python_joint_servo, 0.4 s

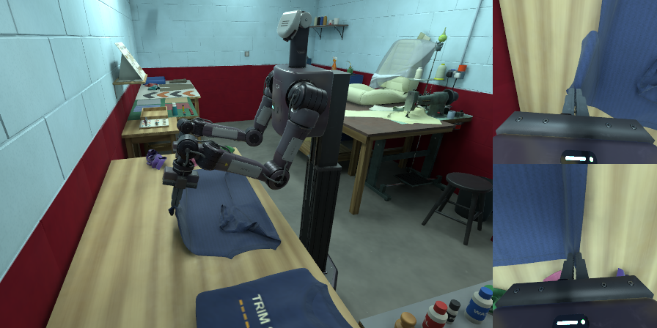R joints 21 -4 5 84 -28 -98 -75, 574 -195 853, 13 2 -99, 98 14 13, 4. L joints 19 0 16 102 -14 -104 -84, 558 321 946, 29 6 -96, -95 -14 -29, 2. Torso joints 760. Base. Camera 424 1143 1463, -12 -90 -42, -99 14 0
right.servo_j([0.370, -0.070, 0.096, 1.466, -0.485, -1.712, -1.308])
right.gripper.move(0.004)
left.servo_j([0.326, 0.003, 0.275, 1.788, -0.251, -1.808, -1.465])
left.gripper.move(0.002)
torso.move(0.760)
base.move(0.000, 0.000, 0.000)

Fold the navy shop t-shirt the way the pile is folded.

right.servo_j([0.273, -0.083, 0.111, 1.619, -0.511, -1.677, -1.309])
right.gripper.move(0.000)
left.servo_j([0.205, -0.070, 0.307, 2.053, -0.267, -1.856, -1.497])
left.gripper.move(0.000)
